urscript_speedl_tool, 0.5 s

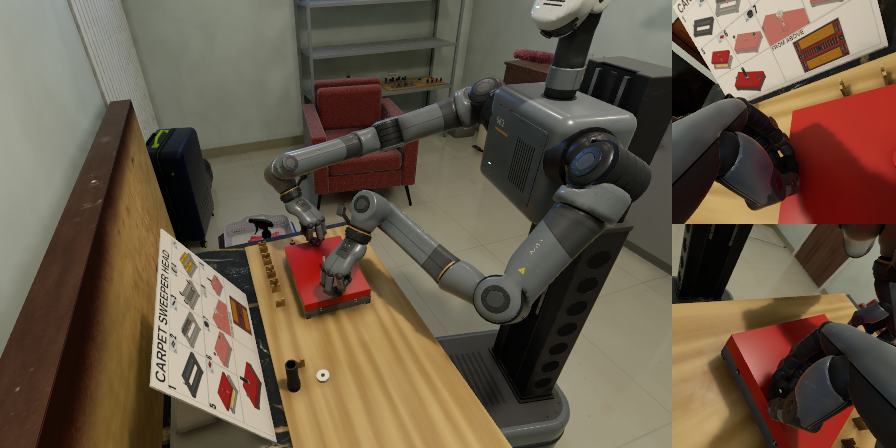R -86 671 921, 0 100 0, 75 0 -66, 16, tips 16 29 124, 25 63 126, 6 61 125, -13 41 60. L -15 669 708, 0 100 -1, 67 0 75, 16, tips 17 -32 123, 25 -64 124, 6 -63 124, -13 -40 60. Base. Camera 748, -2 56 83, 100 3 0

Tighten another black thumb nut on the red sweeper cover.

speedl(in_tool([-0.001, 0.001, 0.001, 0.01, 0.00, 1.34]), a=5) # right
rq_move(252) # right
set_thumb([0.003, 0.001, 0.000]) # right
set_index([0.000, -0.002, -0.001]) # right
set_middle([0.000, 0.000, 0.000]) # right
set_ring([0.000, 0.004, -0.007]) # right
speedl(in_tool([-0.001, 0.000, 0.000, 0.00, 0.00, 1.33]), a=5) # left
rq_move(252) # left
set_thumb([0.000, 0.000, 0.000]) # left
set_index([0.000, 0.000, 0.000]) # left
set_middle([0.000, 0.000, 0.000]) # left
set_ring([0.000, -0.004, -0.007]) # left
set_base([0.000, 0.000, 0.000])
